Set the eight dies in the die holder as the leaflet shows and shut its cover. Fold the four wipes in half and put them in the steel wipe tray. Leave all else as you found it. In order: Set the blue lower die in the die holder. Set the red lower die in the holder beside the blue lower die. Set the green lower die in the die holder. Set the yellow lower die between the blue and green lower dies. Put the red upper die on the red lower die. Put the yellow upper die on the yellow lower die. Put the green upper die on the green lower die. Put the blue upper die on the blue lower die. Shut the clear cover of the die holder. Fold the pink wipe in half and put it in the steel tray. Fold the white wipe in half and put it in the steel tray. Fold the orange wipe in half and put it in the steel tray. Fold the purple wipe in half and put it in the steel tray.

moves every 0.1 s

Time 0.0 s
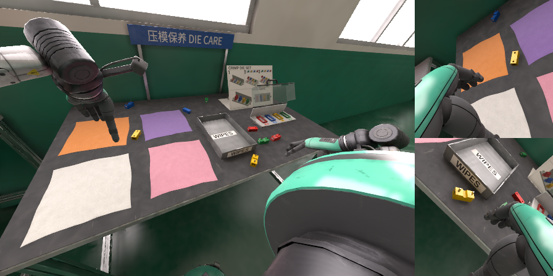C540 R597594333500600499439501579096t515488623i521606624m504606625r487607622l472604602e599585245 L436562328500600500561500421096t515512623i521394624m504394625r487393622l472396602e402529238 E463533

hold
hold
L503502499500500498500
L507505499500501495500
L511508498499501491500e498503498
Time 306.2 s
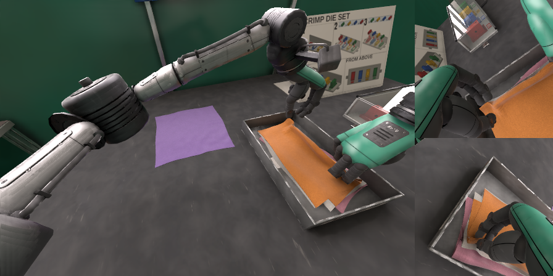C546 R576577288525597506406525476000t515550623i524562625m506562623r490543556l478542551e622536222 L554559326499600500403499476019t515470625i524436626m506436625r490460566l478461559e452531299 E512528

L469481457498500509500e477484502
L471485456498500508500e479488500
L477492462498500506500e484492500
L484495471498500504500
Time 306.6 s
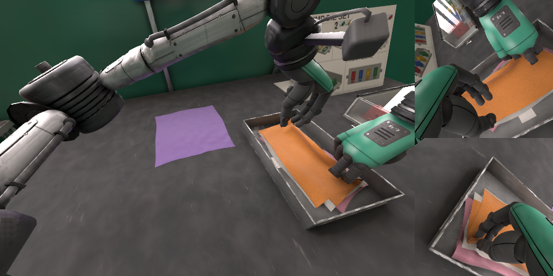C546 R576576288525597506406525476000t515550623i524562625m506562623r490543556l478542551e622536222 L543553310489599498404489476019t515470625i524436626m506436625r490460566l478461559e443526300 E512528

L492499484
hold
hold
hold
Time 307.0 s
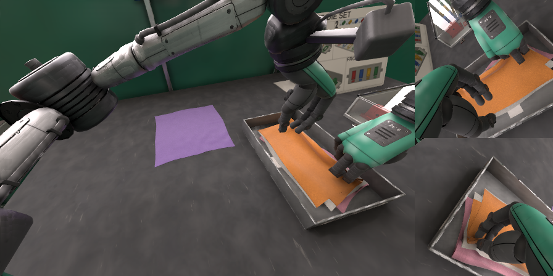C547 R576576288525597506406525476000t515550623i524562625m506562623r490543556l478542551e622536222 L540552304486599497404486476019t515470625i524436626m506436625r490460566l478461559e442525300 E512528

hold
hold
Lt515494500i501487501m500495502r500500501
Lt539477491i503463498m500471505r500502515l501502505
Lt549459476i503439486m500440498r497477547l497493528
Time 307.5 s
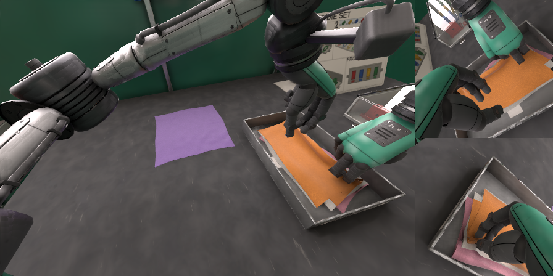C547 R576576288525597506406526476000t515550623i524562625m506562623r490543556l478542551e622536222 L540552304486599497404486476028t541459622i526413626m507420630r490462574l479462562e442525300 E512528

Lt536446461i502436473m498429484r492426549l487458544
Lt505444455i500459477m498442474r493395514l477424526
Lt488461469l482428502
Lt489482485i500495495m499492493r500470486l495454483
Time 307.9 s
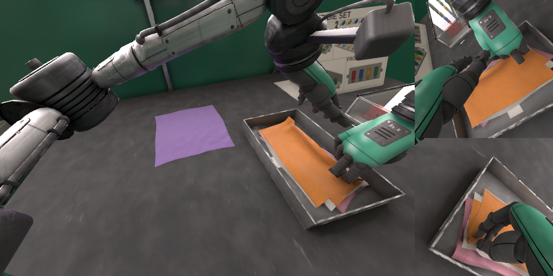C547 R576576288525597506406526476000t515550623i524562625m506562623r490543556l478542551e622536222 L540552304486599497404486476027t560398575i526361602m505351606r483360603l458388595e442525300 E512528

Lt494498501i501501501m500509508r501498498l502489492
Lt497508510i502510508m500552521r502529517l502503502
Lt491515516i502520516m501596497r505578508l507543515
Lt482520516i501526517m501594456r507597468l516575492
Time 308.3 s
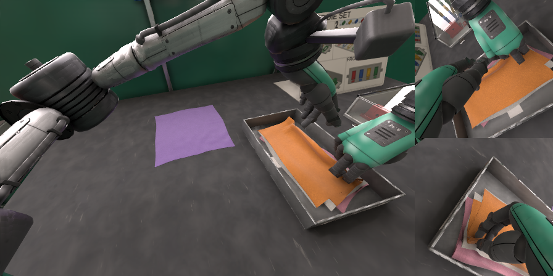C547 R576576288525597506406525476000t515550623i524562625m506562623r490543556l478542551e622536222 L540552304486599497404486476000t551407587i529373612m507427621r486415621l463407603e442525300 E512528

Lt479517511m500557442r505572444l516571462
Lt485511505i500512506r503526447l516536453
Lt492505501i500505502l507505471
Lt499503501m500500493l499500490
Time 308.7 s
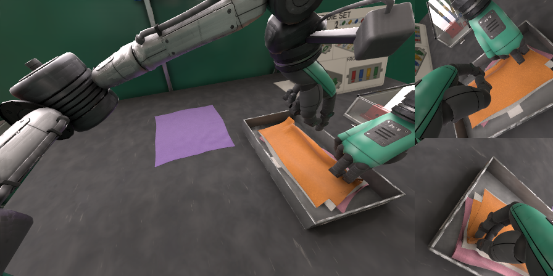C547 R576576288525597506406526476000t515550623i524562625m506562623r490543556l478542551e622536222 L540552304486599497404486476000t533421594i529390621m506461569r490463561l478462558e442525300 E512528

L500500498m500499495r500499497l500500496
L500502492t500501500
L499504484t500501500
L499506477t499500500
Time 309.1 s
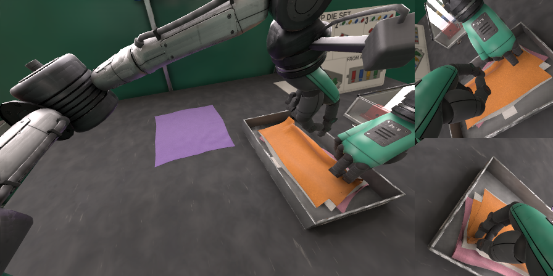C547 R576576288525597506406525476000t515550623i524562625m506562623r490543556l478542551e622536222 L540553301486599497404486476000t533422594i528390621m506460564r490462559l478462555e442525300 E512528

L499507473
L500508470
L500508469
L500508470e501498500
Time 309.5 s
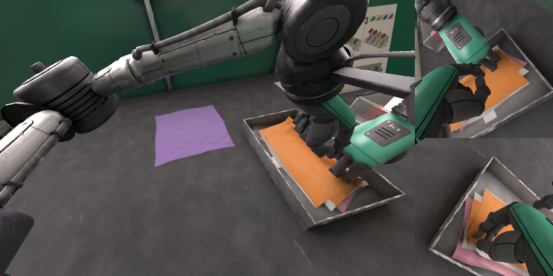C547 R576576288525597506406525476000t515550623i524562625m506562623r490543556l478542551e622536222 L540557288486599497404486476000t532422595i528390621m506460564r490462559l478462555e442526300 E512528

L500508472
L503512475
L508517480
L513522486
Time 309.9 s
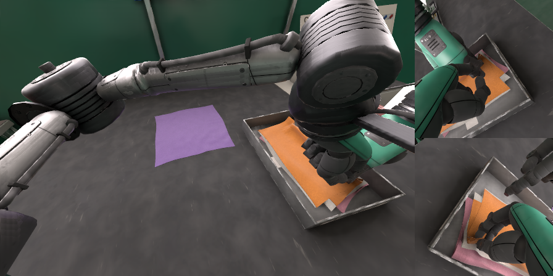C547 R576576288525597506406526476000t515550623i524562625m506562623r490543556l478542551e623536222 L542563278486599497404486476000t532422595i528390621m506460564r490462559l478462555e445526300 E512528

L514523489
L510521493
L505516497
L502508499
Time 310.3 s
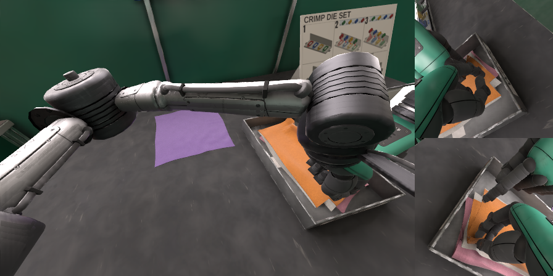C547 R576576288525597506406526476000t515550623i524562625m506562623r490543556l478542551e622536222 L546571276486599497404486476000t532422595i528390621m506460564r490462559l478462555e449530300 E512528

hold
hold
L502504499
L503508499
L503510499
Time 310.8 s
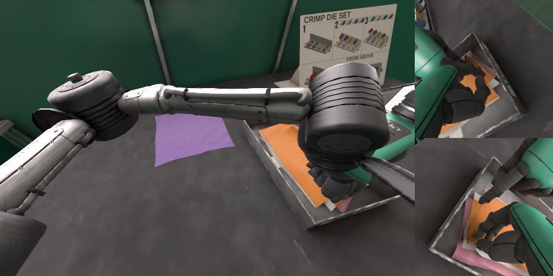C547 R576576288525597506406526476000t515550623i524562625m506562623r490543556l478542551e623536222 L546573276486599497404486476000t532422595i528390621m506460564r490462559l478462555e450531300 E512528

L501509499
L500507499
L500505500
L500504500
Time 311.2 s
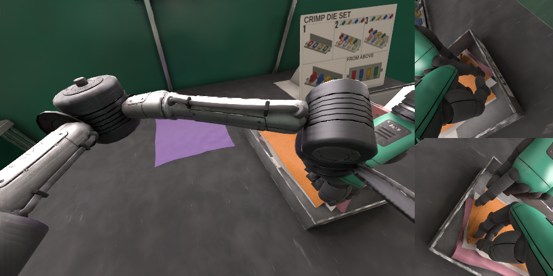C547 R576576288525597506406526476000t515550623i524562625m506562623r490543556l478542551e623536222 L547576275486599497404486476000t532422595i528390621m506460564r490462559l478462555e450533300 E512528

L500503500
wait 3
Rt501511495i499493498m500497499
Rt501508497i499495499m500499500
Rt501505498i499496499m500500501
Rt501503499i499497500m500501501 L499500500
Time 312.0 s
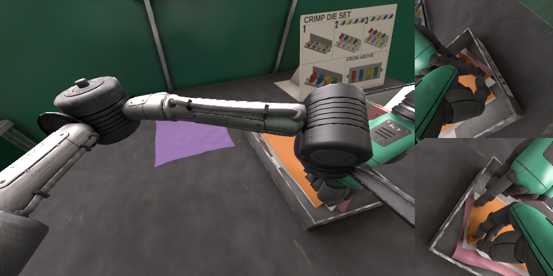C547 R576576288525597506406525476000t515549623i524562625m506563624r490543556l478542551e622536222 L547577276486599497404486476000t532422595i528390621m506460564r490462559l478462555e450533300 E512528

R500499500t501502499i499498499
Rt501501500m500501500r500500501l501499501 L498500499
R500498500i500498499r500500502l501499502 L497500499
R501498500t501500500m500501500r500499503 L496499499
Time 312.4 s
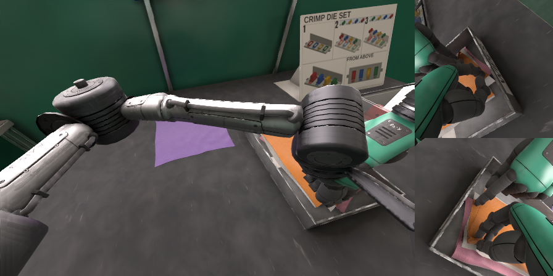C547 R576576288525597506406525476000t515549624i524563625m506564624r490542557l478541552e622536222 L546577275486599497404486476000t532422595i528390621m506460564r490462559l478462555e449534300 E512528

Rr500499503l500499502 L496499499
R501499500i500499500m500501500l500499502 L497500499
R501499500r500500502 L497500499
R501499500l501500502 L496500498
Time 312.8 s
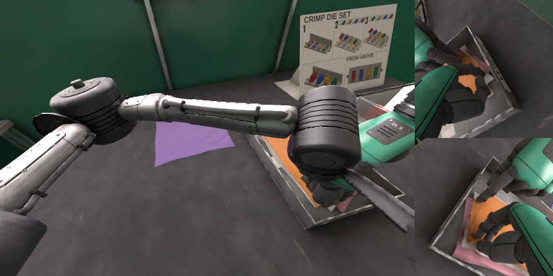C547 R576575288525597506406525476001t515548623i524563625m506565625r490541560l478540555e622536222 L544577275486599497404486476000t532422595i528390621m506460564r490462559l478462555e448534300 E512528

R501499500 L496499498e496496500
Rr500500501 L497499499
Rt501500500 L498499500
hold
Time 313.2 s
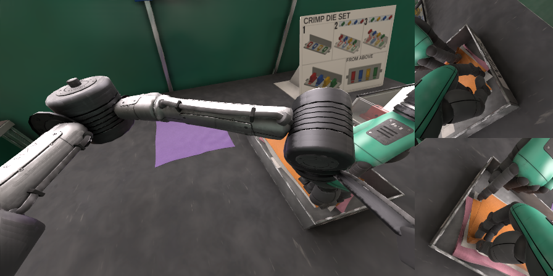C546 R577576288525597506406526476001t515548624i524562625m506565625r490541561l479540556e622536222 L543577275486599497404486476000t532422595i528390621m506460564r490462559l478462555e447533300 E512528

hold
Rr500499501
hold
L502498500
L504496501
L507496502
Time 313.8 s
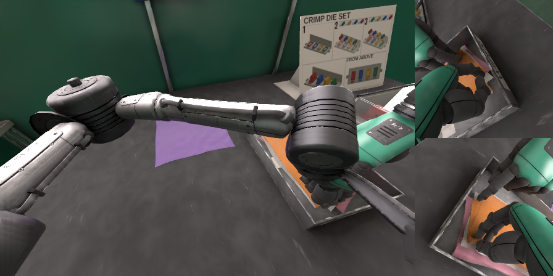C546 R577576288525597506406526476001t515548624i524562625m506565625r490541562l479540556e622536222 L544576275486599497404486476000t532422595i528390621m506460564r490462559l478462555e447533300 E512528

L509498502
L508500501
L506502501
L503503500
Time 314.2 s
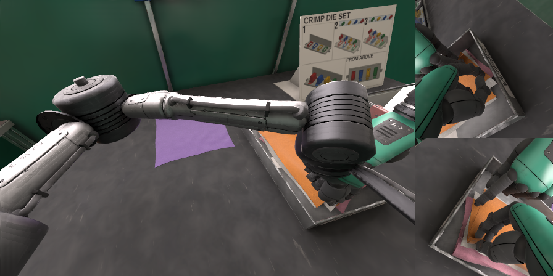C546 R577576288525597506406526476001t515548624i524562625m506565625r490541562l479540556e622536222 L547576276486599497404486476000t532422595i528390621m506460564r490462559l478462555e450533300 E512528

L501504500
L500505500
L500504500
hold
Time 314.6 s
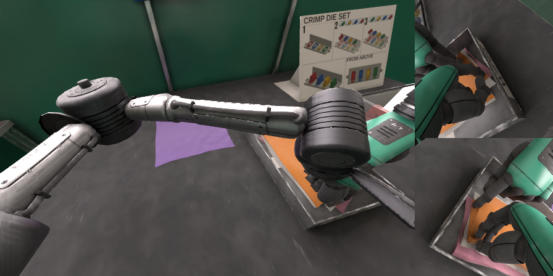C546 R577576288525597506406526476001t515548624i524562625m506565625r490541562l479540556e622536222 L548578276486599497404486476000t532422595i529390621m506460564r490462559l478462555e450534300 E512528

hold
L500502500
L500503500
hold
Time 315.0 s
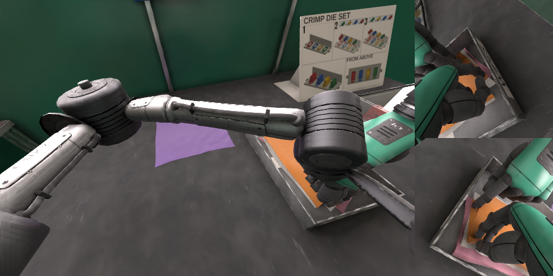C546 R577576288525597506406526476001t515548624i524562625m506565625r490541562l479540556e623536222 L548578276487599497404487476000t532422595i529390621m506460564r490462559l478462555e450534300 E512528

R501500500 L498502499
L497502499
L496502499i501500500
L494501498
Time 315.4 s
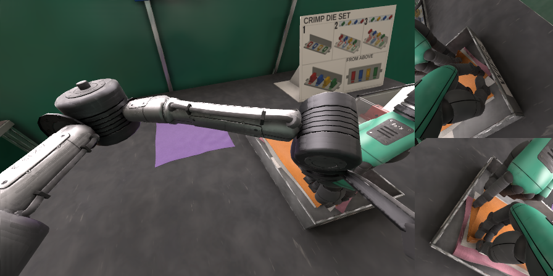C546 R577576288525597506406525476001t515548624i524562625m506565625r490541562l479540556e622536222 L547579276487599497404487476000t532422595i529388620m506460564r490462559l478462555e449534300 E512528

L493501498
L493501498i500503501
L494501498i500503502
L494501498i500504502
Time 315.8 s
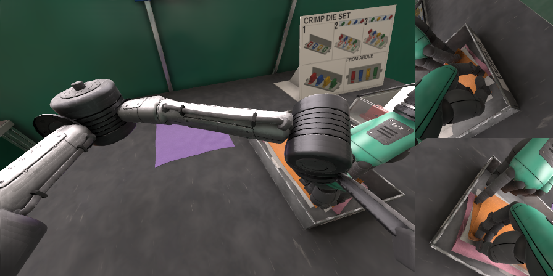C546 R577576288525597506406525476002t515547624i524563625m506565625r490541562l479540556e623536222 L544579275487599497404487476000t532422595i529387620m506460564r490462559l478462555e447534300 E512528

Rt500501500 L494501498
L495501499i499505502
L496501499i499506502
hold
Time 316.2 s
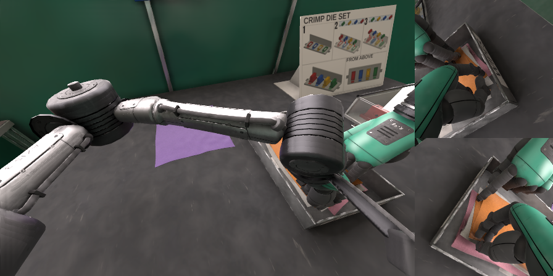C546 R577576288525597506406525476003t515547624i524564625m506565625r490541562l479540556e623536222 L543578275487599497404487476000t532422595i529389621m506460564r490462559l478462555e446534300 E512528

Li499506502
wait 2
R500499500 L498502499
R501498500 L497502499i500505502
R501497500501500499500 L496502498
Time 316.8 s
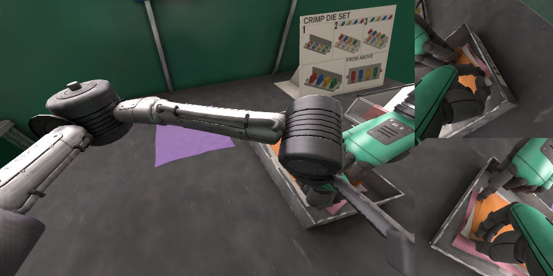C546 R577575288525597506406525476003t515547624i524564626m506565625r490541562l479540556e622536222 L542579275487599497404487476000t532422595i528389621m506460564r490462559l478462555e445534300 E512528

R501497500501500498500 L496501498
R501497500 L496501499i500506502
R501498500500500499500 Li500507502
R501498501500500499500 L497502499
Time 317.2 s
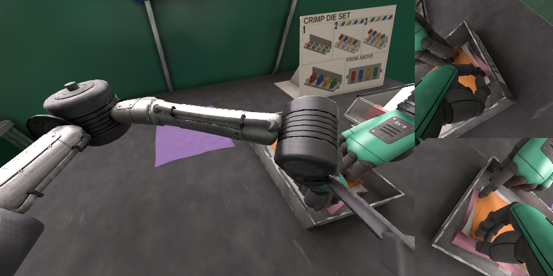C546 R577574288527596507407527477004t515547624i524565626m506565625r490541562l479540556e623535222 L541578274487599497404487476000t532422595i529390622m506460564r490462559l478462555e444535300 E512528

R501499501500500498500 L496502499
R502499501 L496502499i500505501
R502500500 L496501499
L497501499i500503501
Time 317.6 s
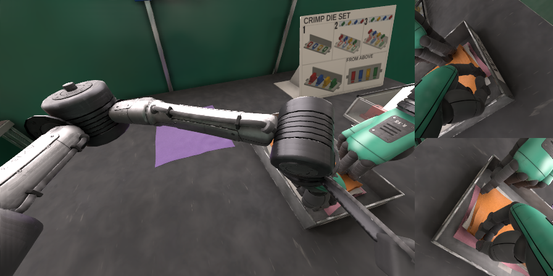C546 R578574289528596507407529477001t515548624i524562625m506565625r490541562l479540556e622535222 L540578274488599497404487476000t532422595i529393622m506460564r490462559l478462555e443535300 E512528

R501500500t500499501i500496501m500496501r500500504l500499504 L497502499
Li500501501
Ri500495500
Ri500493500m500495500 Li499502501
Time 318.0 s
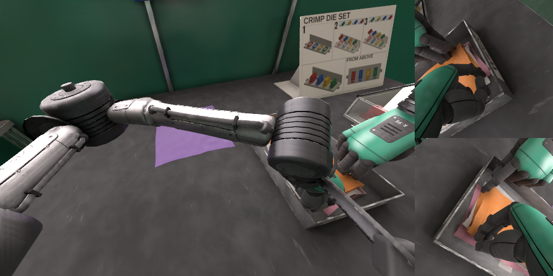C546 R578574289528596507407529477000t515547625i524558626m506562626r490540566l479539560e622535222 L540579274487599497404487476000t532422595i529392622m506460564r490462559l478462555e443535300 E512528

Ri500493500m500494500 Li499501500
Ri500493500
Ri499491498m500494500 Li500501500
Rm500494500 L500500500500500500500
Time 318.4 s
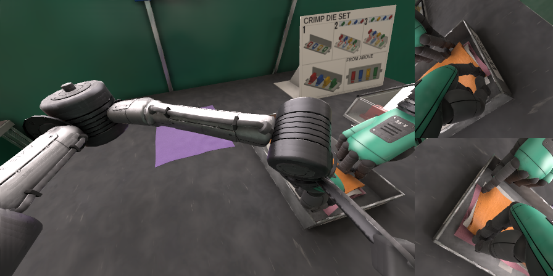C546 R578574289528596507407529476000t515545625i525553627m506557626r490541566l479539560e622535222 L540579274487599497404487476000t532422595i529391621m506460564r490462559l478462555e443535300 E512528

Rm500494499 Li500501501
Rm500493499 L500500500
Rt500505499i499497499m500497499 Li500499500
Rt501507498i499496499r500500499l500500499
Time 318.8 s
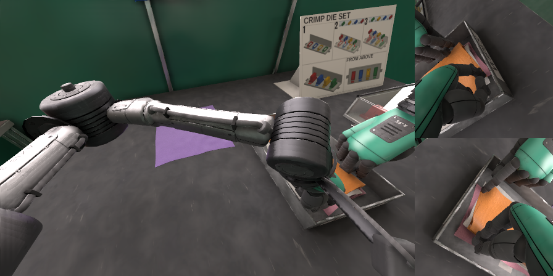C546 R578574289528596507407529476000t515543626i525550626m506551626r490541566l479539560e622535222 L540578274488599497404488476000t532422595i529391622m506460564r490462559l478462555e442535300 E512528

Rm500498498r500500498l500500498
Rr500500497
Rl500500498
hold
Rr500500499
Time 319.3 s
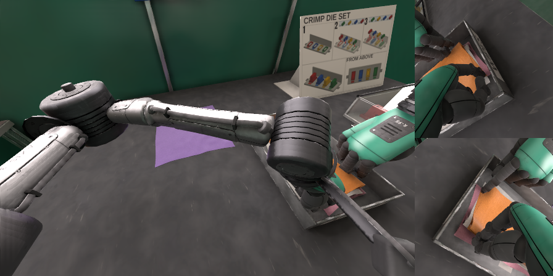C546 R578574289528596507407529476000t515543626i525549625m507552626r490540563l479539557e622535222 L540578274488599497404487476000t532422595i529391622m506460564r490462559l478462555e443535300 E512528

Li500499500
hold
hold
hold
Li500500499
hold
hold
Li500501500
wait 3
Li500501501
hold
hold
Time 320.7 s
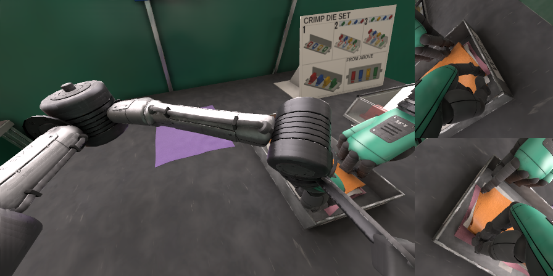C546 R578574289528596507407529476000t515543626i525549625m507552626r491540563l479539557e622535222 L540578274488599497404487476000t532422595i529390621m506460564r490462559l478462555e443535300 E512528

hold
hold
hold
hold
Li499501501
hold
hold
Li500501500
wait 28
R500495500500500501500 L500492500500500501500
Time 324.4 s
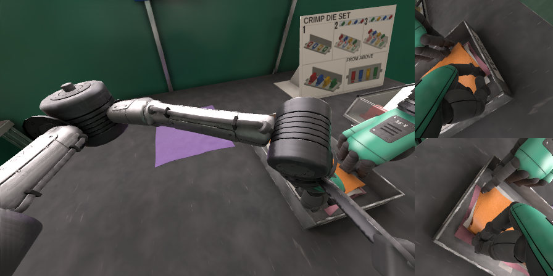C546 R578574289528596507407529476000t515543626i525549625m507552626r491540563l479539557e622535222 L540578274488599497404487476000t532422595i529390621m506460564r490462559l478462555e443535300 E512528

R500490499500500502500 L500482500
R500486499499500504500 L498474502i500500499
R500485499499500504500 L495471504i500499500
R499485500499500505500 L491470508500500499500
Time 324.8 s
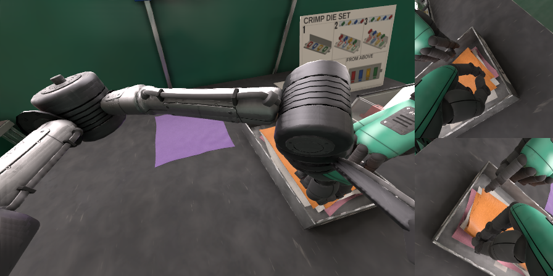C546 R578569289524597506406525476000t515543626i525549625m507552626r491540563l479539557e622535222 L539569275487599497404487476000t532422595i529391621m506460564r490462559l478462555e442531300 E512528

R499486501499500505500t500500499i499501500m500499500 L488472510500500498500
R499486501498500506500r500500502l500500501 L484479515501500497500
R499486501498500506500l500500502 L481487519
R499487501498500506500r500500502 L478492521500500498500e471500496
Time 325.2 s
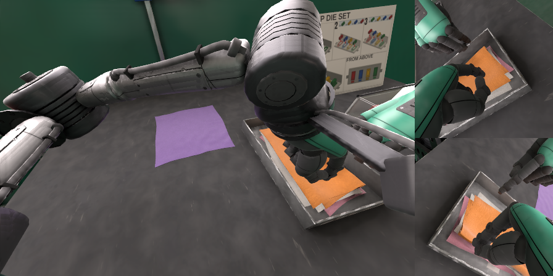C546 R578563289516599504404516476000t514541625i523548625m507552626r491540564l478539558e622534223 L532560281491600498403490476000t532422595i529390622m506460564r490462559l478462555e434529300 E512528

R498488502499500505500t501503499m500499499 L477494523
R498488502499500505500t501504499 L477494524501500498500
R498489503499500506500 L477494524501500498500
R498489503498500506500 L478494523501500498500
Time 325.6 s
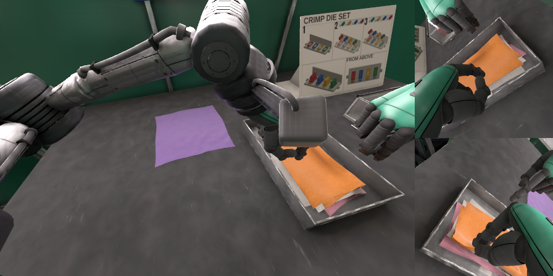C546 R577559290507600502403508476000t514541625i523548625m507551625r491540565l478539559e622534225 L523557291494600499403494476000t532422595i529390622m506460564r490462559l478462555e421530297 E512528

R497490503498500506500 L479495522
R497492503499500505500 L482495518500500499500
R498494502499500503500 L487497513500500499500
L493498507
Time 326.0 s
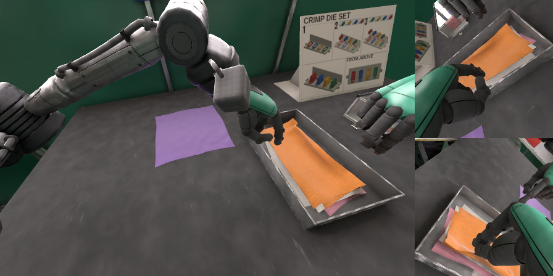C546 R575555291501600500403501476000t514541625i523548625m507551625r491540565l478539559e621534227 L515556298496600499403496476000t532422595i529390622m506460564r490462559l478462555e413532294 E512528

hold
hold
R500500500
Rt501503499
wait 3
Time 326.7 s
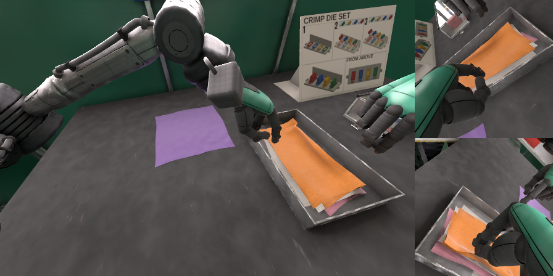C546 R575555291500600500403500476000t514541625i523548625m506551625r491540565l478539559e621534227 L515556299496600499403496476000t532422595i529390622m506460564r490462559l478462555e413532294 E512528

Rm499499500
hold
hold
hold
hold
hold
hold
hold
hold
hold
hold
hold
hold
hold
hold
Ri501503500
hold
hold
Rt500503499
hold
hold
Rt501503499
hold
hold
hold
Rt501504499i500502500
hold
hold
hold
Ri501502500m500499499
Rl501500499
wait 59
Rt501504499i500501500r499500499
hold
hold
Ri501502501 Lt500508509i499501500m500501505
Lt497530525i497502502m499499526r500499501
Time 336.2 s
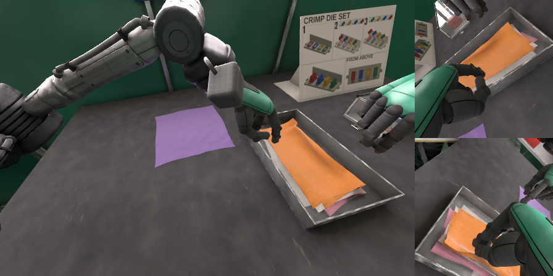C546 R575555291500600500403500476000t514541625i523548625m506551625r490540564l479539558e621534227 L515556299496600499403496476000t532422595i529390622m506460564r490462559l478462555e413532294 E512528

Lt490568531i496503502m500471554r500499504l501500501
Rt501504499i499500500 Lt487577521i496504503m500447554l501499503
Lt486558506m501437534r500499505l501499504
Lt490534496i499501500m501462511
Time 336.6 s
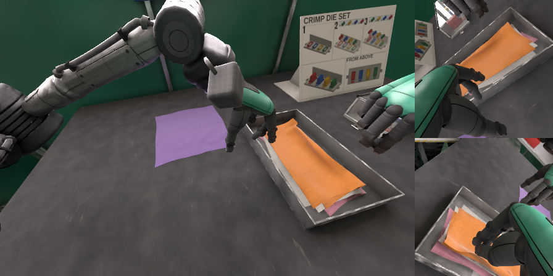C546 R575555291500600500403500476000t514542625i524550626m506551625r490540564l479539558e621534227 L515556299496600499403496476078t521498627i524395624m506415625r490461563l479462557e413532294 E512528

Ri500499499 Lm501479500r500499503
Lr500499501
Lr500499501
Ll500500501
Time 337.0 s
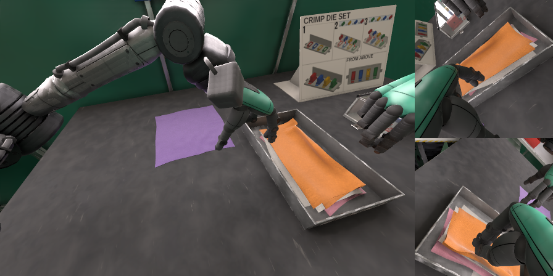C546 R575555291500600500403500476000t514541625i523548625m506551625r490540564l479539558e621534227 L515556299496600499403496476096t515512623i524395624m507394625r490460566l479461559e413532294 E512528

hold
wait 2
R489500503t501503499i501502500 L494500508t500497501i500508501m500503500
R476501507t500493500i502511502m501508501r500500501l500500501 L488501518t500492501i500513501m500509500
R464502511t500478501i503525503m501521502e494499517 L481502526500499499500t500489501i500515501m500512500
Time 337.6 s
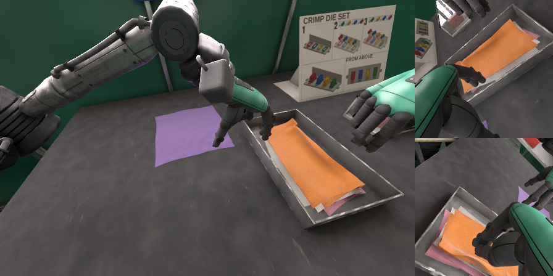C546 R572555292500600500403500476000t514541625i523548625m506551625r490540564l479539558e620534230 L513556301496600499403496476096t515511623i524399625m507396625r490460566l479461560e411533293 E512528

R458502513t501473500i501534500m500526500r500500502l500500502 L478502531t500488500i500513500m500512500
R455502513501500501500t501474499m500525499 L477502533t500489500i500512500m500512500
R454502513t501485499i498516498 L477502533500499500500t500488500i500505500m500512500
R454502514i499506499 L477503533t500493500i500505500m500510500e488500493
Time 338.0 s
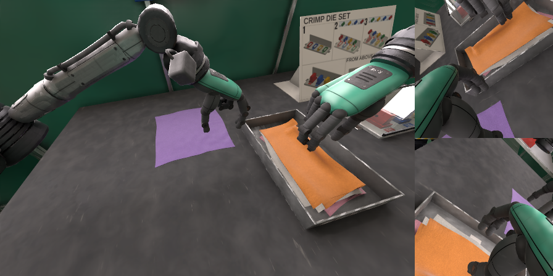C546 R552557298500600500403500476055t515512625i525582626m507582625r490540566l479539560e615534241 L503557316497600499403497475065t515495624i524417625m507413625r490460566l479461560e405535290 E512528

R454502514 L477502533501499500500t500495500m500505500
R454502513e481497528 L477502534501498499500t500496500m500503500
R455503513e479496527 L477502533t500494500i500503500m500503499l500500499
R455502514e476498527 L477502533t500499500i500500501m500501500
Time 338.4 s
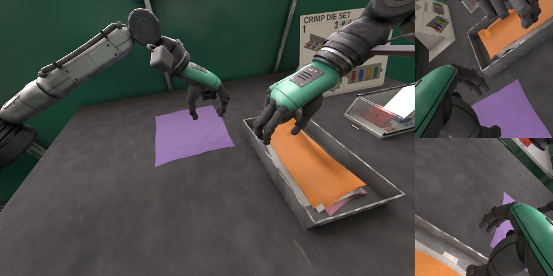C547 R533557304500600500403500476060t515509625i524584625m507584625r490540566l479539560e607533253 L493558330498600499404498473054t515488624i524420625m506419625r490460566l478461560e401535287 E512528

R454502514e473498527 L478502533500499500500t500496500i500502500m500502500
R454503514500501501500e472498526 L477503533t500501500i500499500m500499500l501500500
R455503514 L477503533500499500500
R456506513 L478506532501499500500m500499500
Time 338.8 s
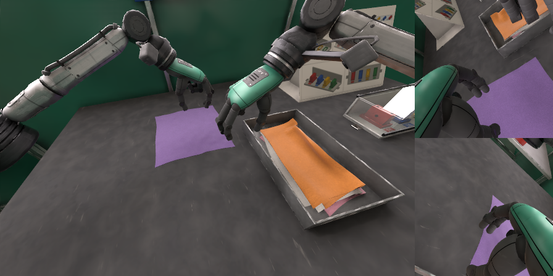C546 R514559310500600499403500476060t515509625i524584625m507584625r490540566l479539560e595533264 L484559344498600499404498472052t515487624i524420625m506420625r490460566l479461559e402536288 E512528

R458511513 L480511530
R460519512 L481517527501499500500
R462525512e471506515 L482522526
R463528512e471506513 L482526526501499499500
